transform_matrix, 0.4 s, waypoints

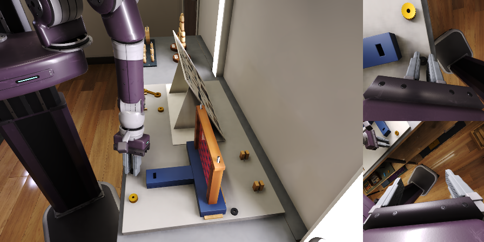R 320 -145 319, 16 41 -90, 67 -72 -21, 94. L 294 238 34, 20 -21 -96, -72 -69 0, 19. Base. Camera 749 143 602, -66 39 -64, 51 86 1
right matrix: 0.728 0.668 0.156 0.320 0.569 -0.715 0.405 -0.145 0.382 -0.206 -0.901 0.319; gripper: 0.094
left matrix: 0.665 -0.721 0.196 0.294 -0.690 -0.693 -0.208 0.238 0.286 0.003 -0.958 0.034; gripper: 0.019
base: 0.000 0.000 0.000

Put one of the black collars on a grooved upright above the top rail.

right matrix: 0.728 0.668 0.157 0.319 0.569 -0.715 0.406 -0.146 0.383 -0.206 -0.900 0.319
left matrix: 0.665 -0.722 0.194 0.296 -0.690 -0.692 -0.211 0.239 0.286 0.007 -0.958 0.054; gripper: 0.013
base: 0.000 0.000 -0.001
